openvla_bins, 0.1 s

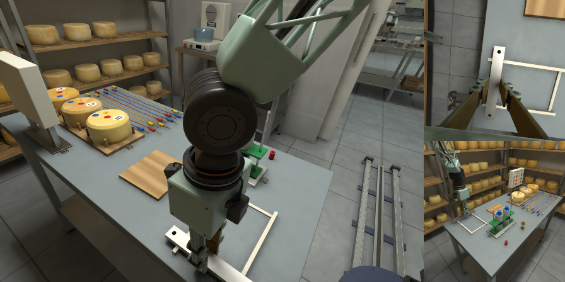R -12 240 455, -6 82 56, 57 -44 70, 31. Base. Camera 496, 6 -82 -56

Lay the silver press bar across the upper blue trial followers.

128 125 126 128 128 128 33 128 128 128
